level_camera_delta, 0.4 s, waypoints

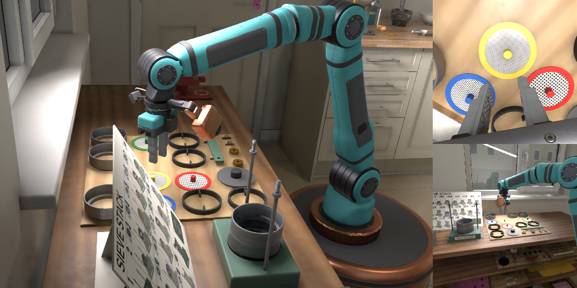R -108 546 1028, 0 100 0, 44 0 90, 32. Camera 647, 3 44 90, 100 -7 0

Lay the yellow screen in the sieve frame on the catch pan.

R484547519501499500500
